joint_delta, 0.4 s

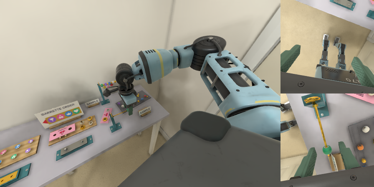R joints 132 42 -113 110 -80 75 -19, 470 -194 960, 0 2 -100, 99 -11 0, 48. L joints 156 39 -86 112 -47 104 -100, 332 155 1240, 0 0 -100, 0 -100 0, 110. Torso joints 432. Base. Head -37 40. Camera 168 -51 1351, 61 -45 -65, -60 -80 0

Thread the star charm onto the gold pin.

R536538487475525519470500 L506498503495503504500500 T497 E501499
